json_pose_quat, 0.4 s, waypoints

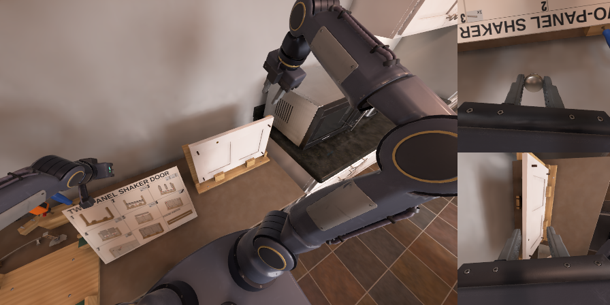R 398 -393 1339, 36 -5 -93, -93 -13 -35, 42. L 539 215 1120, 60 0 -80, 17 98 12, 30. Base. Head -29 49. Camera 40 -38 1597, 58 -32 -75, -48 -88 0
{"right": {"position": [0.398, -0.393, 1.339], "rotation": [0.102, -0.736, 0.652, -0.152], "gripper": 0.042}, "left": {"position": [0.539, 0.215, 1.120], "rotation": [0.316, 0.100, 0.943, 0.032], "gripper": 0.030}, "base": [0.000, 0.000, 0.000], "head": [-0.500, 0.850]}

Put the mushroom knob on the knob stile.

{"left": {"position": [0.511, 0.055, 1.170], "rotation": [0.486, 0.149, 0.858, 0.081], "gripper": 0.000}, "head": [-0.500, 0.849]}
